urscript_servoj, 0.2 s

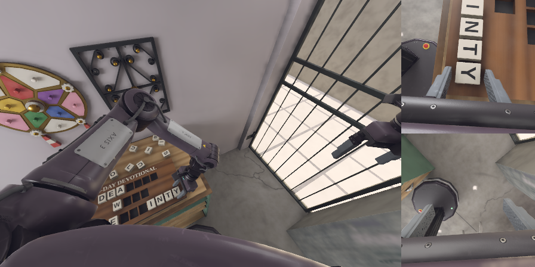R joints -5 132 3 111 -69 37 121, 402 -419 380, 0 0 -100, 0 -100 0, 110. L joints 88 2 -135 91 -75 17 120, 318 153 56, -33 47 -82, 82 58 0, 52. Torso joints 798. Base. Camera 132 10 725, 64 10 -76, 16 -99 0
servoj([-0.0796, 2.3027, 0.0441, 1.9348, -1.2087, 0.6499, 2.1057]) # right
rq_move(0) # right
servoj([1.5402, 0.0342, -2.3560, 1.5815, -1.3049, 0.2909, 2.0941]) # left
rq_move(135) # left
set_torso([0.798])
set_base([0.000, 0.000, 0.0000])

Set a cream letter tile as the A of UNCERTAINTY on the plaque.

servoj([1.5529, 0.0434, -2.3488, 1.6002, -1.3118, 0.2927, 2.0981]) # left
